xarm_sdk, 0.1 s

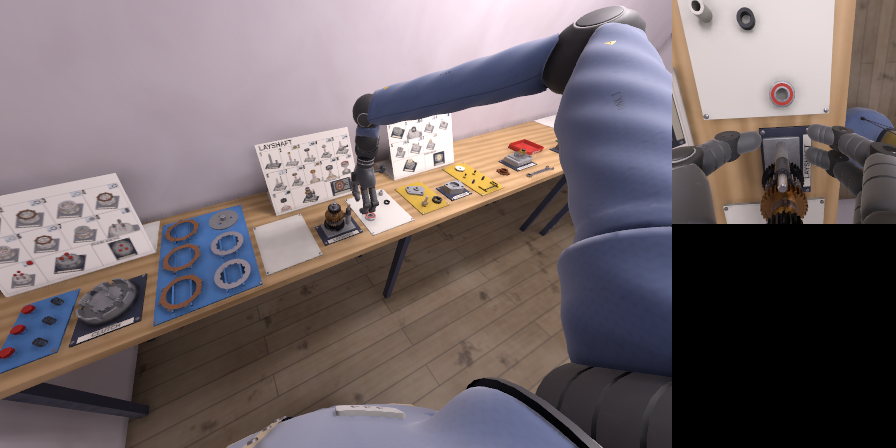R 799 -232 896, -4 0 -100, -98 -17 4, 54, tips 0 -39 164, 15 37 164, -15 38 164. Camera 138 -20 1479, 70 -12 -71, -17 -99 0
arm.set_servo_cartesian([799.0, -232.5, 896.2, 177.9, 0.6, -80.2])
arm.set_gripper_position(301)
arm.move_thumb(0.0, -39.0, 163.6)
arm.move_index(15.2, 37.2, 164.4)
arm.move_middle(-15.2, 37.5, 164.2)

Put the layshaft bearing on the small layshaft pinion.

arm.set_servo_cartesian([806.2, -269.0, 869.6, 178.3, 0.5, -75.2])
arm.set_gripper_position(298)
arm.move_index(15.2, 37.3, 164.1)
arm.move_middle(-15.2, 37.4, 164.3)
